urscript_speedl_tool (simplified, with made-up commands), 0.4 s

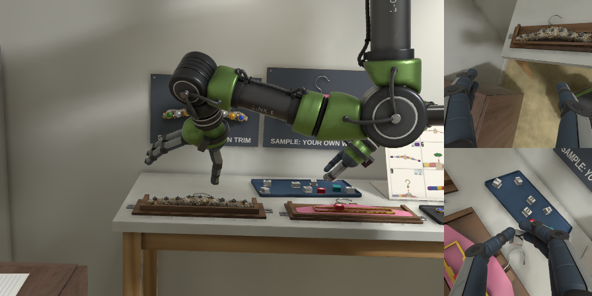R 313 332 1309, -43 67 60, 51 -37 78, 8, tips 0 -13 145, 12 10 145, -12 15 147. L -72 253 1002, -39 76 51, 92 36 17, 126, tips 0 75 145, 12 -74 147, -12 -74 147. Base. Camera 422, 1 20 98, 100 -4 0

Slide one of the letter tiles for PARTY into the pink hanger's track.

right: speedl(in_tool([-0.008, -0.176, -0.012, 1.09, 0.53, -0.49]), a=5)
right: rq_move(255)
right: set_thumb([0.000, 0.000, 0.000])
right: set_index([0.000, 0.000, 0.000])
right: set_middle([0.000, 0.000, 0.000])
left: speedl(in_tool([0.000, 0.000, -0.001, 0.00, 0.00, 0.00]), a=5)
left: rq_move(0)
left: set_thumb([0.000, 0.000, 0.000])
left: set_index([0.000, 0.000, 0.000])
left: set_middle([0.000, 0.000, 0.000])
set_base([0.000, 0.000, 0.000])
